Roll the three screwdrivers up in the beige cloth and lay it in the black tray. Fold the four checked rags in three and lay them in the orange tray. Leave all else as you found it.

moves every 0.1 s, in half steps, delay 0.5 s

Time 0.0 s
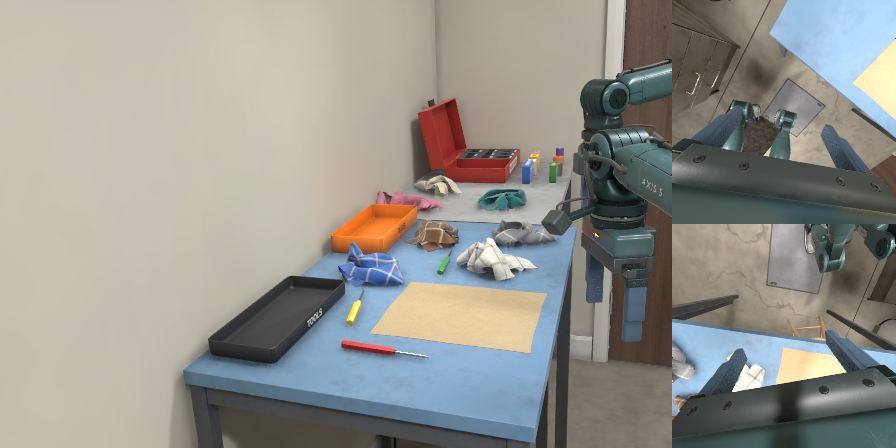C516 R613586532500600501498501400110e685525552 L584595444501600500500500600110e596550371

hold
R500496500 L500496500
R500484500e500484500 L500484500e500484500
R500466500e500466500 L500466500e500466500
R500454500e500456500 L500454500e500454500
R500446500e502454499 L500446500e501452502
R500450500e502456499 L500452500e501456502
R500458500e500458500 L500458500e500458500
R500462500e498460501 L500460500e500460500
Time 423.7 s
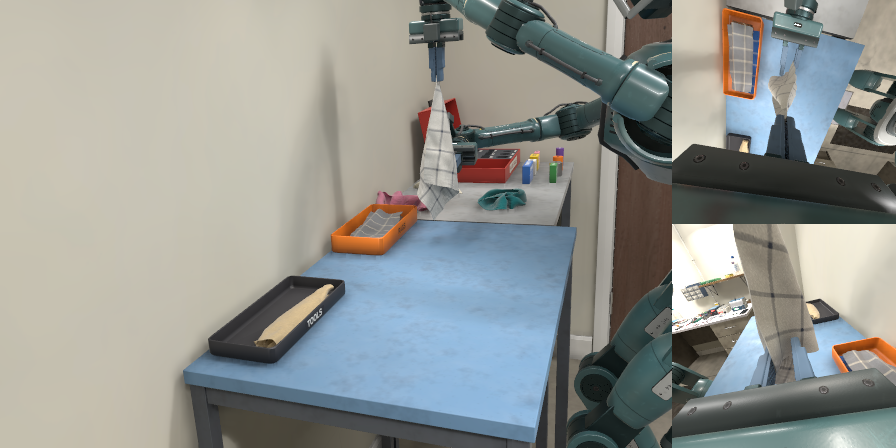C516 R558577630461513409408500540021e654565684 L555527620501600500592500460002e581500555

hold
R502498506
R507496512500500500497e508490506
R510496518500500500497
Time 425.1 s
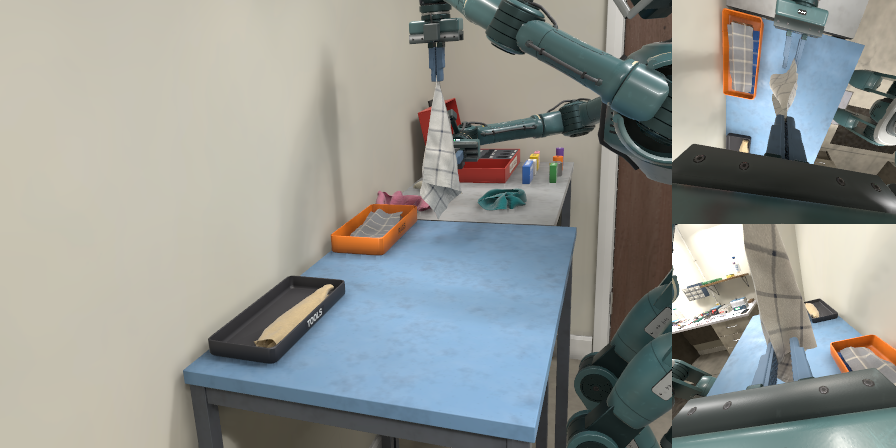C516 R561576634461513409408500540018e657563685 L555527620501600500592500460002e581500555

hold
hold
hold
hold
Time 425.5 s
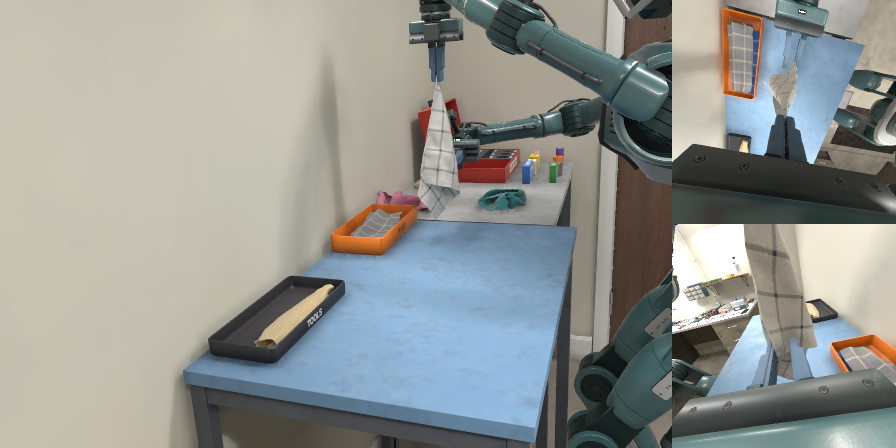C516 R561576634461513409408500540018e657563685 L555527620501600500592500460002e581500555

hold
hold
hold
hold
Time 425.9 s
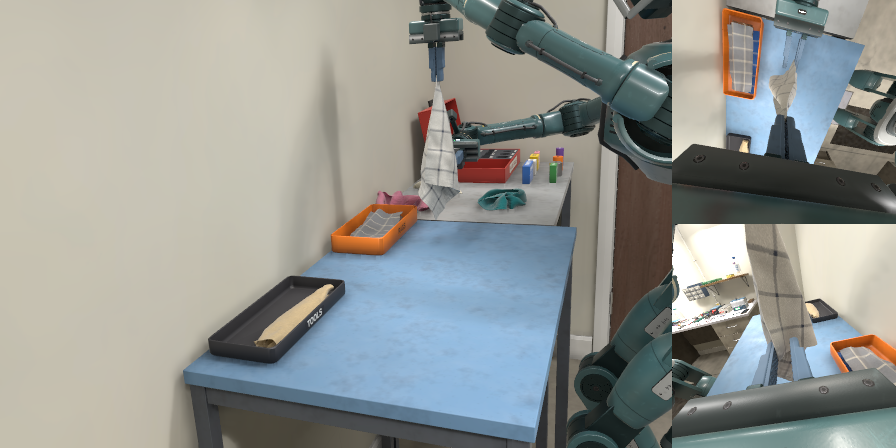C516 R561576634461513409408500540018e657563685 L555527620501600500592500460002e581500555

hold
hold
hold
hold
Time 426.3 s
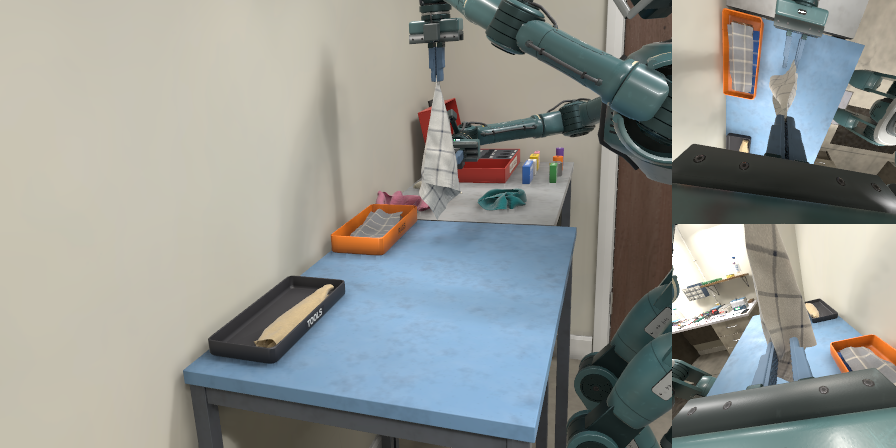C516 R561576634461513409408500540018e657563685 L555527620501600500592500460002e581500555

hold
R501500502
R504498505
R506496508
R505498506
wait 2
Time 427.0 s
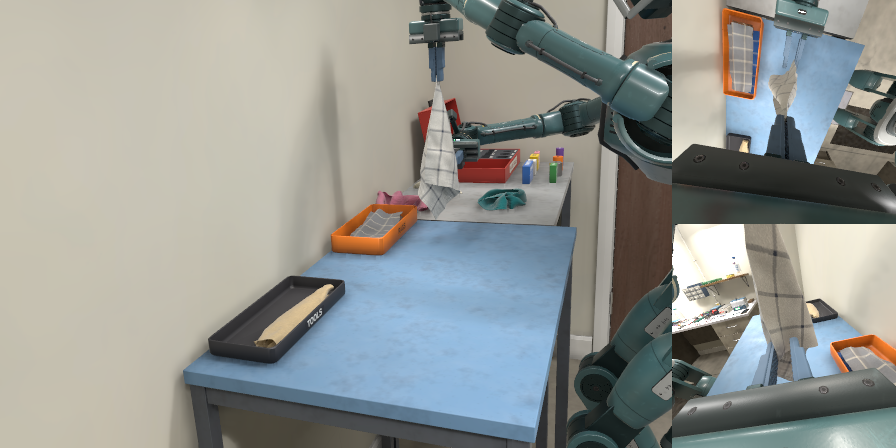C516 R561576634461513409408500540018e657563685 L555527620501600500592500460002e581500555

R500500500500500500482
hold
hold
hold
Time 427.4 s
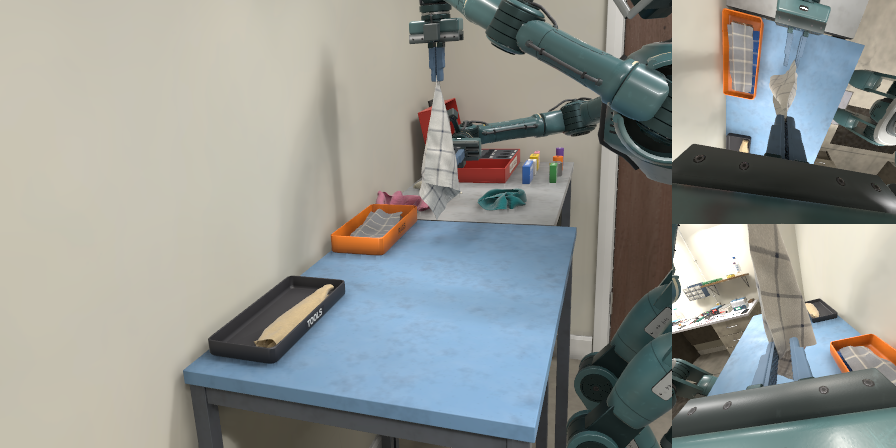C516 R562576636461513409408500540018e658562686 L555527620500600500592500460002e581500555

hold
hold
hold
hold
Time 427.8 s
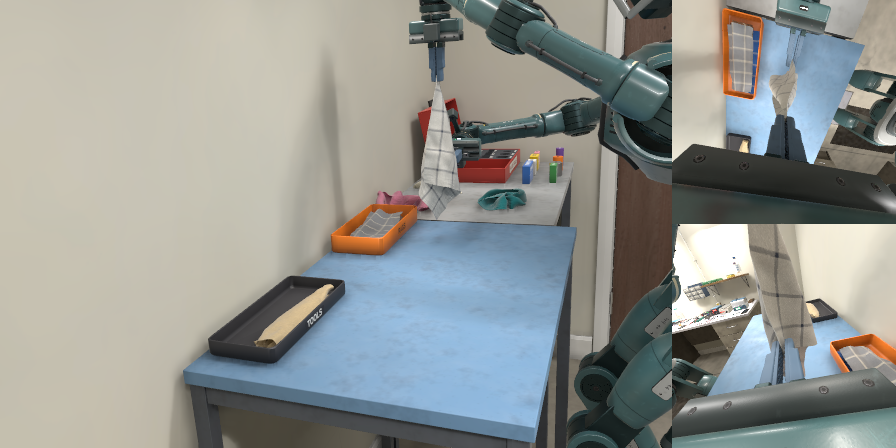C516 R562576636461513409408500540002e658562686 L555527620501600500592500460002e581500555

R502494509513500494500 L497502497
R503488516525500490500 L495502494
R502482522531500488500 L491504489
R502482524531500485500 L491504489
R501478527531500485500 L490504490498498501500
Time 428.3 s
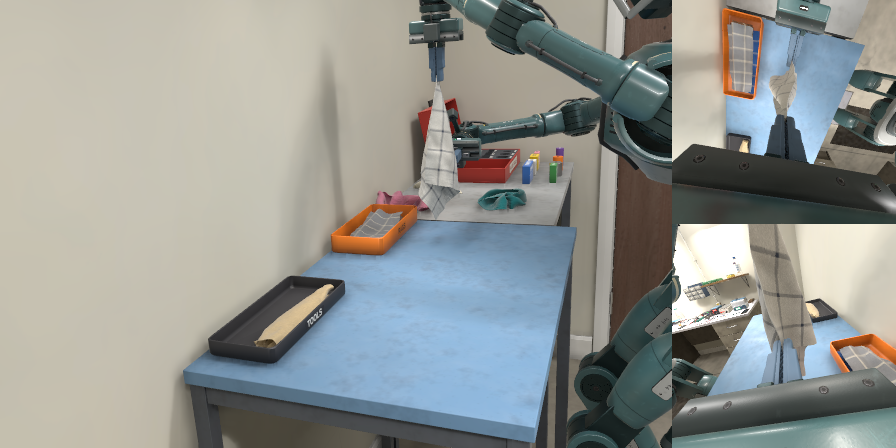C516 R562576636461513409408500540002e658562686 L555527620501600500592500460002e581500555

R503476529531500488500 L488504489
R501476527532500489500 L488506489501500502500
R499476524532502489500 L488506489503500503500
R499474524532502492500 L487508490502500506500
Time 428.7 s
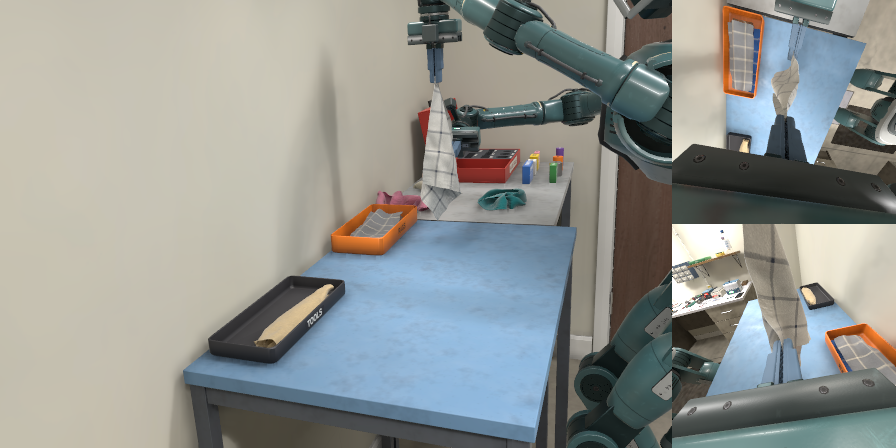C516 R562573639462531413408500540002e658556688 L554528619501600500592500460002e580500554

R499474524532500495500 L487510490503500507500
R499472524533502493500e486454499 L487510490505498509500
R498470523533502493500e489452496 L486510489503498507500
R496470521533502493500 L487512490503500507500
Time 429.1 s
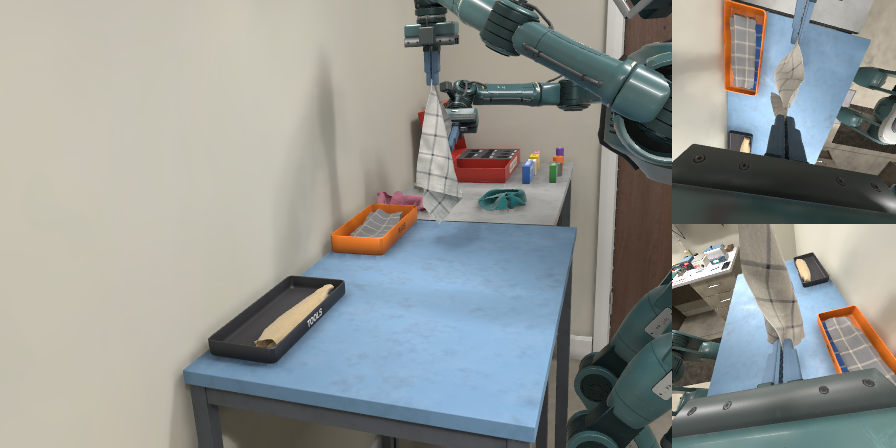C516 R562568645466554423408499540002e656546689 L551529616499600500592501460002e577500551

R495470522533502493500 L485514491503500507500
R495470519532502495500 L484514493503500507500
R493470516532502495500 L484514493503500507500
R489470514533504496500 L485516494502500509500
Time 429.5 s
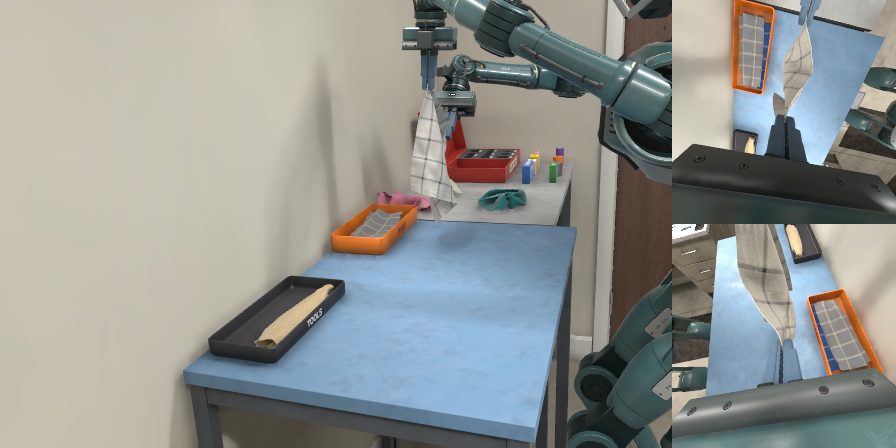C516 R562562650468572439409495541002e654537689 L549531614494600503592507461002e573500545

R486468514534506498500 L481518495503500510500
R486468514533506499500 L479520496505500509500
R484466515533506499500 L477520498505500509500
R484468515533506499500 L477520498503500510500
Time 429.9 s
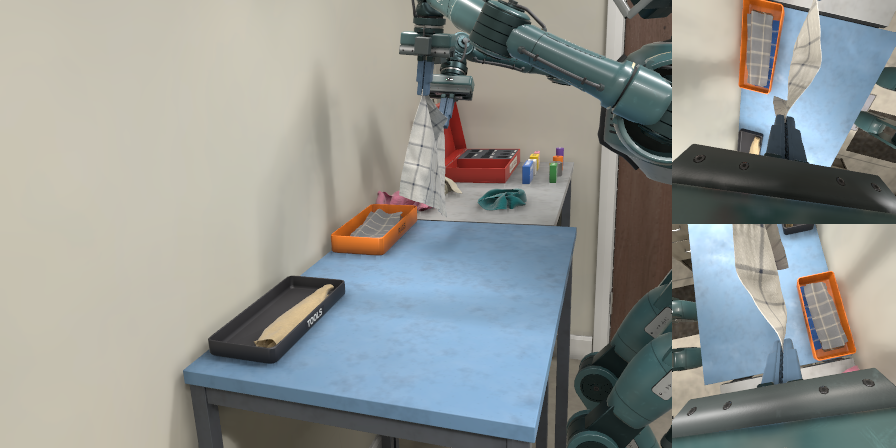C516 R561555654471586458409489540002e650528687 L545534612488599505591513461002e570501540

R484470515533506499500 L479520499503500510500e496500483
R487476513533506499500 L483516498506500511500e493500482
R490480510530506499500 L487510500505500509500e495502484
R495490507520504499500 L493506501502500506500
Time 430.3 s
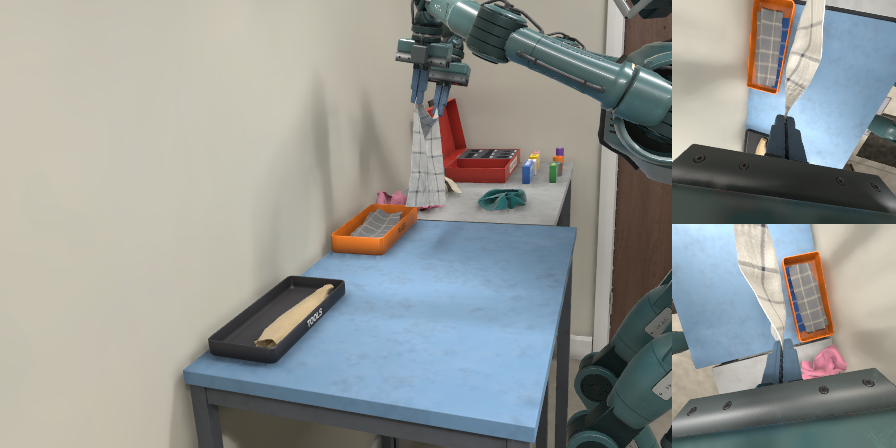C516 R559548657472594481410481540002e644520684 L541538611482598508590520461002e568502536

R498498504
hold
L500500500
hold
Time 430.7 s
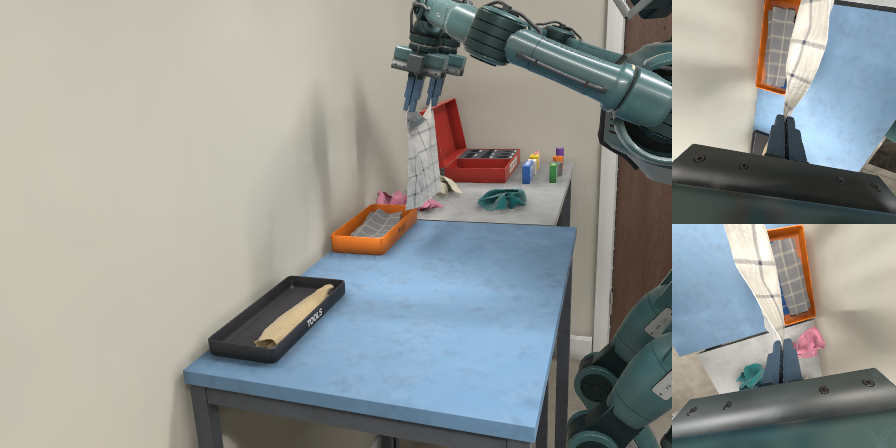C516 R556542660473596506412473539002e639513679 L537542611475596511588528462002e566503533

hold
R500500500
hold
hold
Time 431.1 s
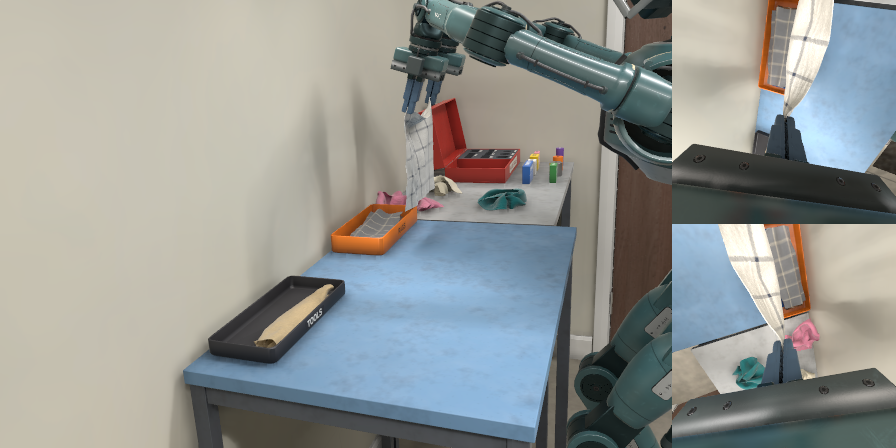C516 R555542661473596512412471538002e638511677 L537543611473596511588529462002e566503532

hold
hold
hold
hold
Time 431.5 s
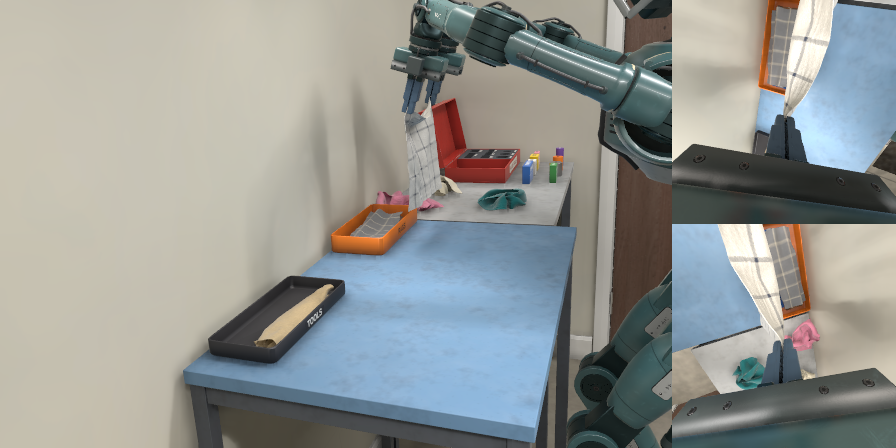C516 R555542661473596512412471538002e638511677 L537543611473596511588529462002e566503532

hold
hold
hold
hold
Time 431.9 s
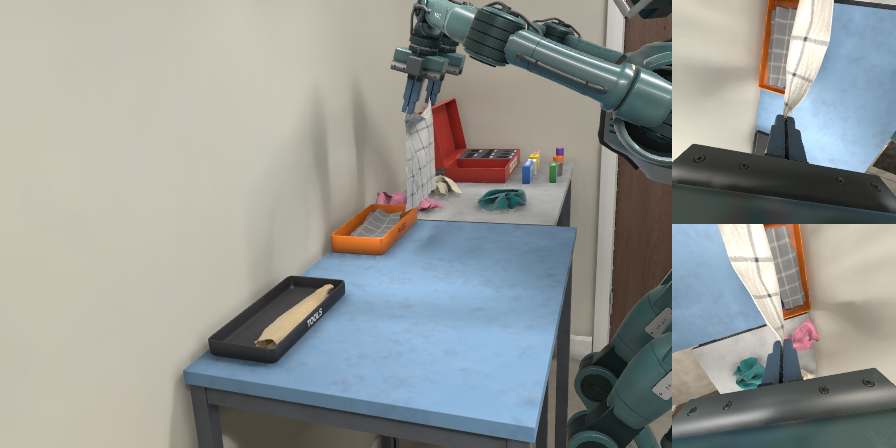C516 R555542661473596511412471538002e638511677 L537543611473596511588529462002e566503532

hold
hold
R484500505503500507500 L483498504503500507500
R469502512507500515500 L466498509507500515500
